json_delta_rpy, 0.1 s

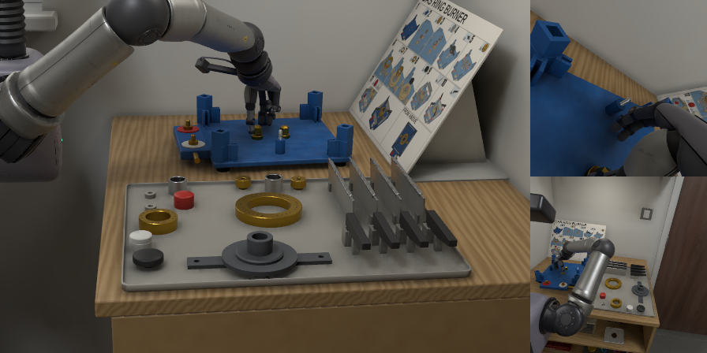R 492 78 43, -1 0 -100, 54 84 0, 49, tips 13 6 104, 20 68 105, 5 67 105, -8 34 55. Base. Camera 291 -1519 549, 12 93 -36, 99 -13 2

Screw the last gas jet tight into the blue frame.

{"arm": {"position": {"x": 3.5, "y": 1.7, "z": -0.2}, "grip": 0.52, "thumb": {"thumb_x": -0.2, "thumb_y": 1.2, "thumb_z": 0.0}}}
